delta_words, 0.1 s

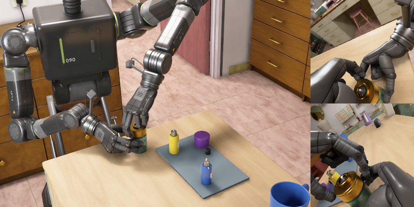R -93 802 1148, 93 35 14, 15 0 -99, 48, tips 15 12 124, 24 76 126, 6 75 125, -10 43 56, -22 42 51. L -90 756 1150, 1 100 1, 60 -1 80, 62, tips 15 -8 124, 24 -85 126, 7 -85 125, -10 -40 66, -21 -39 60. Camera 841, -2 50 86, 100 4 0

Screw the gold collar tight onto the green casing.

R left 1 up 1 tipaway 0 close 15t502513498i499494499m500494499r500500500l501500500 L up 1 away 1 ccw 12 open 1t500500500i500500500m500500500r500500499l500500500
